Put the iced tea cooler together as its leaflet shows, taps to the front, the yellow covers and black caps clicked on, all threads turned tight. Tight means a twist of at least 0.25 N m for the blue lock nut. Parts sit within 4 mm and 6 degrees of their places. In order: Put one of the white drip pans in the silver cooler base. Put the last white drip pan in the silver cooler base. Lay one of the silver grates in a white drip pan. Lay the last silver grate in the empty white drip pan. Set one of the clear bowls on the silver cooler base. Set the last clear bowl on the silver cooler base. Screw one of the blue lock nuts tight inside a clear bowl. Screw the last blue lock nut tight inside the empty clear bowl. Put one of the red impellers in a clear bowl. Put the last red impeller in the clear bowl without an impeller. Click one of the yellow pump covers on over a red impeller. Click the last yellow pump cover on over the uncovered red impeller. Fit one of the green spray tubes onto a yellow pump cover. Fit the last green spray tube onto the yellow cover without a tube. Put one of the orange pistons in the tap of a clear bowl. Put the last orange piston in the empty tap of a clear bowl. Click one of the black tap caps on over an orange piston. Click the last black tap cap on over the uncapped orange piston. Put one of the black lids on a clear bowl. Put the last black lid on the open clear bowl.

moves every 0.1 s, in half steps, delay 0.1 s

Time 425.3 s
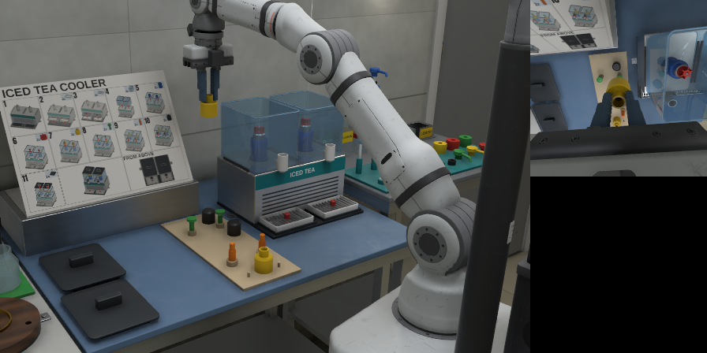C520 R471591626499600500582501557020e532552558

R604462571
R597488568
R586514562
R566548547
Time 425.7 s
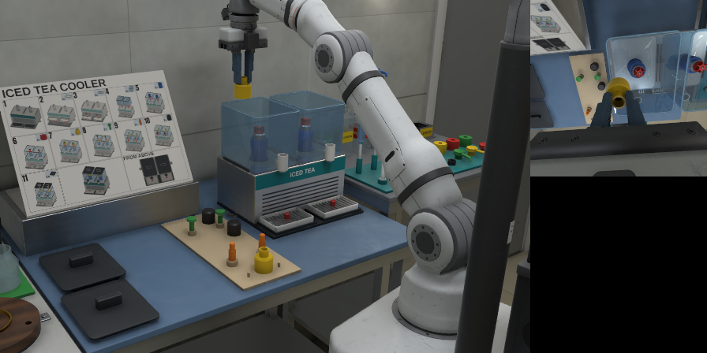C520 R490585640499600499582501557020e540553566

R547568533
R525574517
R509566507
R500540500
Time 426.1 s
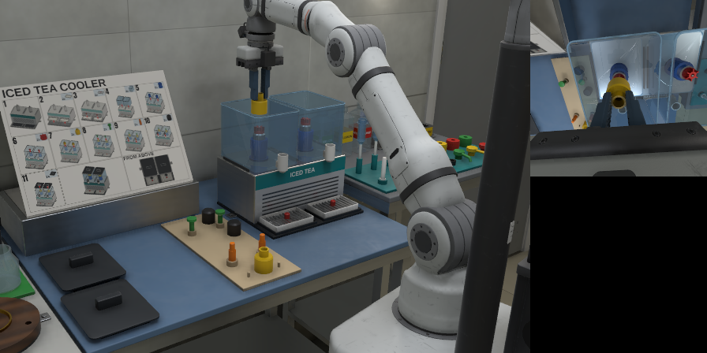C520 R499598646500600499582501557020e546550567

R500514500
hold
hold
R502514498
R502528498502500502500
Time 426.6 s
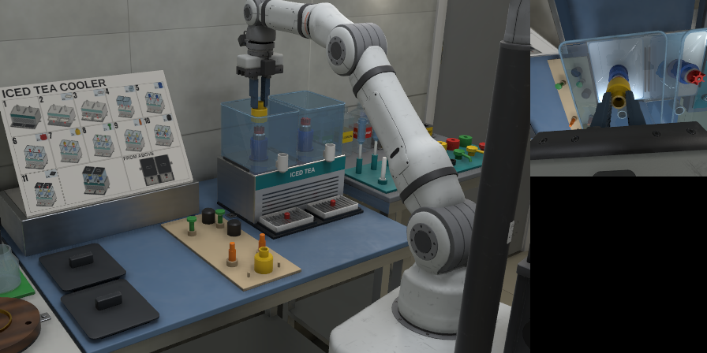C520 R499601646500600500582501557020e546550566

R502534498
R502532498
R500528500
R500524500
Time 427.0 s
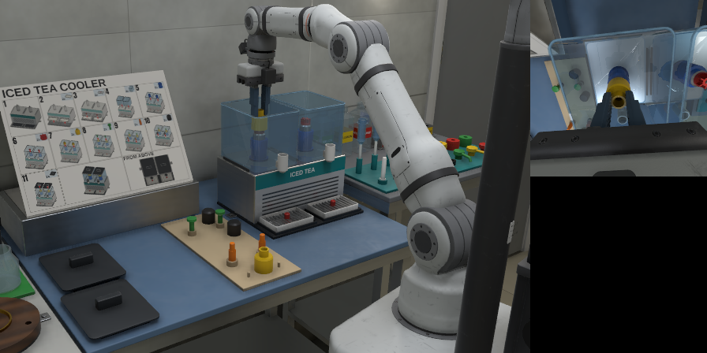C520 R499607646499600501582501557020e547548565

R500520500
R500518500
R500516500
R500516500
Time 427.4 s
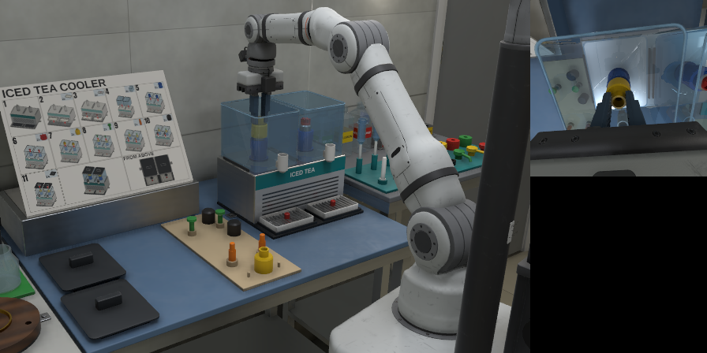C520 R499612646499600500582501557020e547548565

R500522500
R500526500
hold
hold
